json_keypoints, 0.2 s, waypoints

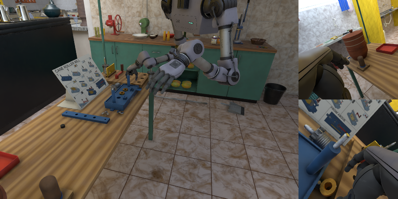R 278 -367 84, -7 -12 -99, 68 -73 4, 35, tips 15 12 124, 24 81 126, 5 43 74, -11 40 66, -27 38 59. L 458 326 324, 39 -15 -91, -86 -41 -30, 96, tips 15 12 123, 26 -105 124, 5 -106 125, -16 -106 122, -40 -102 103. Base. Camera 821 917 645, -42 -77 -48, -88 48 1
{"right": {"points": [286.1, -352.0, 202.6, 258.9, -346.6, 82.6, 296.5, -387.2, 85.0], "thumb": [14.7, 11.8, 124.3], "index": [23.6, 81.0, 125.8], "middle": [5.0, 43.4, 73.9], "ring": [-11.3, 40.0, 65.9], "little": [-27.1, 37.6, 59.1]}, "left": {"points": [411.0, 343.9, 432.9, 408.0, 302.7, 306.2, 507.8, 350.0, 341.5], "thumb": [15.0, 12.0, 123.1], "index": [25.9, -105.5, 124.4], "middle": [5.0, -106.2, 125.3], "ring": [-16.1, -106.3, 121.7], "little": [-39.7, -102.0, 103.2]}, "base": [0.0, 0.0, 0.000]}

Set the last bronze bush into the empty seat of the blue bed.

{"right": {"points": [292.6, -341.8, 198.4, 260.7, -343.5, 79.4, 299.8, -383.2, 82.5], "thumb": [15.4, 11.2, 124.3], "index": [23.3, 80.7, 125.8], "middle": [5.0, 43.4, 74.0], "ring": [-11.4, 40.4, 66.1], "little": [-27.3, 37.8, 59.3]}, "left": {"points": [410.9, 344.0, 432.9, 407.8, 302.6, 306.2, 507.7, 349.9, 341.5]}, "base": [0.1, -0.2, 0.000]}
